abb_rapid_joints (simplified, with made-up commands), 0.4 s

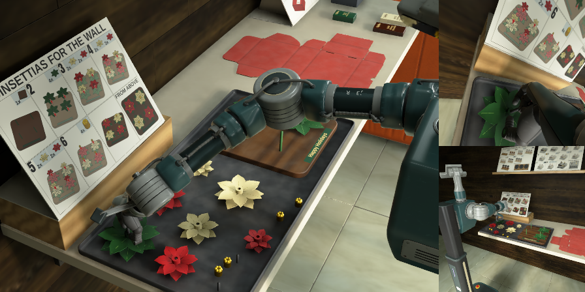R joints 83 -2 -109 61 54 -76 105, 650 82 22, 0 -1 -100, 87 -50 1, 14, tips 18 26 106, 17 68 108, 6 43 74, -10 40 66, -22 39 60. Torso joints 728. Base. Camera 32 806 955, 38 -71 -60, -88 -47 -1
MoveAbsJ [82.6,-1.7,-109.3,61.0,53.9,-76.3,104.9], v10, fine, tool0;
g_MoveTo 14.2;
Set_thumb [17.7,26.4,106.2];
Set_index [17.3,67.7,107.7];
Set_middle [6.3,43.4,74.2];
Set_ring [-9.5,40.1,65.6];
Set_little [-21.6,39.4,59.6];
Set_torso [727.6];
Set_base [0.0,0.0,0.0];

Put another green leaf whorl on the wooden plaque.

MoveAbsJ [81.0,-1.5,-107.5,60.5,51.8,-76.8,104.2], v20, fine, tool0;
g_MoveTo 14.0;
Set_thumb [17.7,26.5,106.1];
Set_index [17.3,67.6,107.6];
Set_middle [6.3,43.3,73.6];
Set_ring [-9.6,40.0,65.6];
Set_little [-21.3,39.3,59.4];
Set_torso [729.1];
Set_base [0.2,-0.2,0.0];
